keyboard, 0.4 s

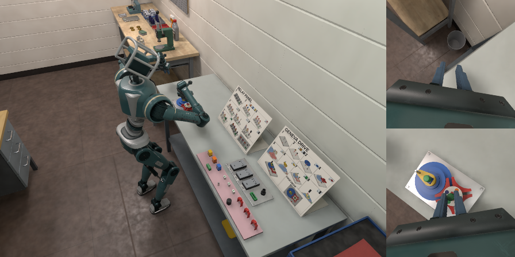R -52 1169 1660, 17 89 42, 93 0 -36, 17. L -247 1167 2094, 18 91 38, 89 1 -45, 26. Base. Camera 1270, -1 66 75, 100 1 0

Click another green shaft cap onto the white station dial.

R> f6 x17
